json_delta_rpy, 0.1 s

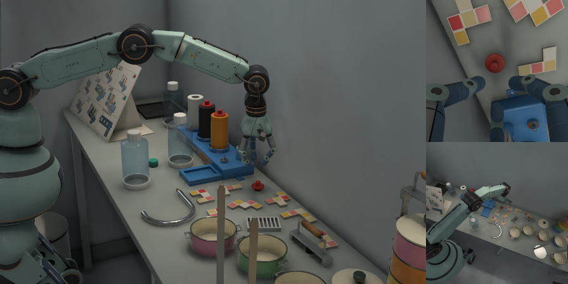R 616 -282 98, 4 1 -100, -70 71 -2, 35, tips 0 -26 146, 22 13 146, -22 13 146. Base. Camera -88 -1579 777, 37 85 -39, 92 -39 1

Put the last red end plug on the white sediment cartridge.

{"arm": {"position": {"x": 1.4, "y": -1.7, "z": -5.3}, "rotation": {"roll": -0.1, "pitch": 0.8, "yaw": 0.2}}}
